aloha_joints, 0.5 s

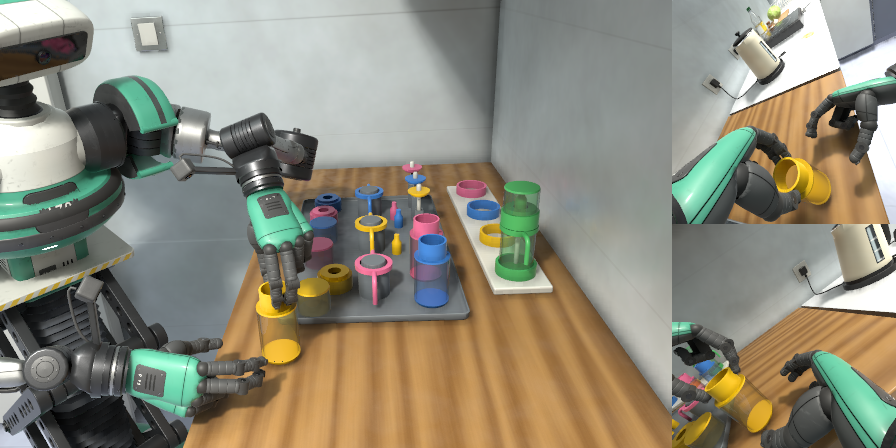R joints 71 49 -81 106 -144 9 -70, 546 28 52, -2 94 -34, 100 3 0, 74, tips 15 2 124, 24 91 125, 6 91 125, -10 40 66, -21 39 60. L joints 75 46 -53 113 59 -82 34, 542 114 114, 0 -1 -100, -93 37 0, 38, tips 15 -21 125, 24 -74 125, 6 -73 125, -10 -43 56, -22 -41 51. Torso joints 198. Base. Camera 1083 -321 516, -63 66 -41, 74 67 -5
[1.310, 0.800, -0.920, 1.965, 1.027, -1.435, 0.596, 0.39, 0.015, -0.021, 0.125, 0.024, -0.074, 0.125, 0.006, -0.073, 0.125, -0.010, -0.043, 0.056, -0.022, -0.041, 0.051, 1.235, 0.850, -1.420, 1.857, -2.521, 0.161, -1.214, 0.77, 0.015, 0.002, 0.124, 0.024, 0.091, 0.125, 0.006, 0.091, 0.125, -0.010, 0.040, 0.066, -0.021, 0.039, 0.060, 0.198, 0.000, 0.000, 0.000]

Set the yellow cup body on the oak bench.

[1.303, 0.816, -0.952, 1.966, 1.013, -1.398, 0.601, 0.24, 0.018, -0.040, 0.121, 0.023, -0.063, 0.123, 0.006, -0.064, 0.123, -0.010, -0.043, 0.056, -0.021, -0.042, 0.052, 1.237, 0.847, -1.424, 1.851, -2.519, 0.159, -1.214, 0.77, 0.015, 0.002, 0.124, 0.024, 0.091, 0.125, 0.006, 0.091, 0.125, -0.010, 0.040, 0.065, -0.021, 0.039, 0.060, 0.198, 0.000, 0.000, 0.000]
